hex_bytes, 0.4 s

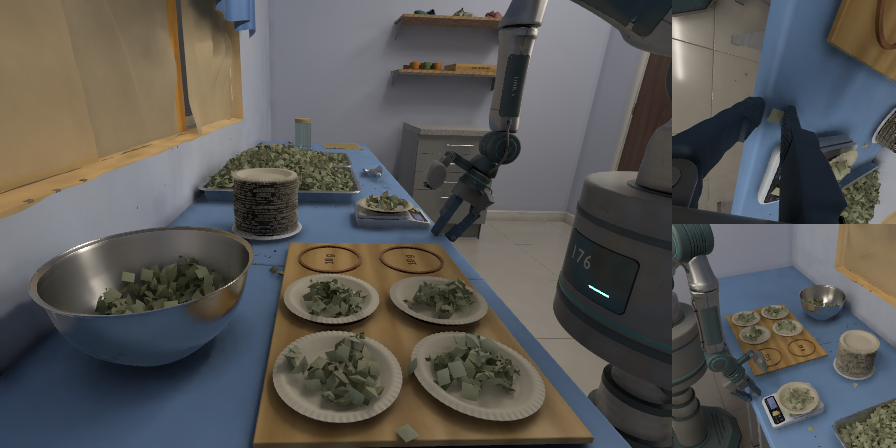R 273 330 903, -48 87 -2, -87 -48 -4, 25. Base. Camera 342, 1 33 94, 100 -3 0

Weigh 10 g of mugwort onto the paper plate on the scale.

8047977D965D7F77FDC82800800800
